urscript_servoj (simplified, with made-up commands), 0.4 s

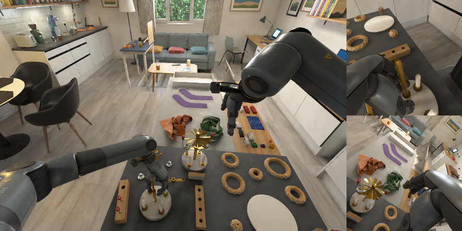R joints 66 57 -36 110 -121 96 -126, 539 -91 484, 0 0 -100, 100 0 0, 96, tips 17 -13 122, 29 106 123, 6 107 125, -18 107 121. L joints 41 49 -60 90 96 -74 -40, 447 153 118, -43 18 -89, -3 98 21, 24, tips 17 -26 123, 25 -67 125, 6 -67 124, -13 -40 66. Torso joints 843. Base. Camera 136 15 791, 78 14 -62, 17 -98 0
right: servoj([1.1454, 0.9914, -0.6228, 1.9151, -2.1034, 1.6836, -2.1975])
right: rq_move(0)
right: set_thumb([0.017, -0.013, 0.122])
right: set_index([0.029, 0.106, 0.123])
right: set_middle([0.006, 0.107, 0.125])
right: set_ring([-0.018, 0.107, 0.121])
left: servoj([0.7087, 0.8501, -1.0385, 1.5759, 1.6768, -1.2838, -0.7037])
left: rq_move(190)
left: set_thumb([0.017, -0.026, 0.123])
left: set_index([0.025, -0.067, 0.125])
left: set_middle([0.006, -0.067, 0.124])
left: set_ring([-0.013, -0.040, 0.066])
set_torso([0.843])
set_base([0.000, 0.000, 0.0000])

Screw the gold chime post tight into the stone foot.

right: servoj([1.1426, 0.9919, -0.6240, 1.9126, -2.1050, 1.6798, -2.2001])
left: servoj([0.5225, 1.0352, -0.9772, 1.8130, 1.5259, -0.9045, -0.1171])
left: set_index([0.025, -0.067, 0.124])
left: set_ring([-0.013, -0.040, 0.067])
set_torso([0.844])
set_base([0.000, 0.000, 0.0005])
